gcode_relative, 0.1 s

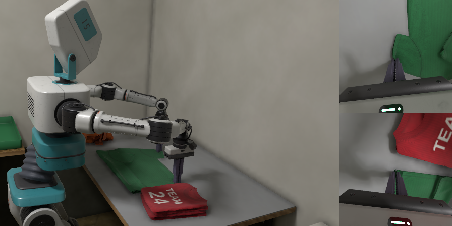R 514 -234 15, 0 0 -100, -100 0 0, 5. L 607 119 15, 0 0 -100, -100 0 0, 3. Base. Camera -269 -1450 725, 49 83 -27, 87 -49 8

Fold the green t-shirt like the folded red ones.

T1 G91 G1 X-1.4 Y0.3 Z3.7 A0.0 B0.0 C0.0 S5.7
T2 G91 G1 X-2.2 Y-0.1 Z8.0 A0.0 B0.0 C0.0 S0.0
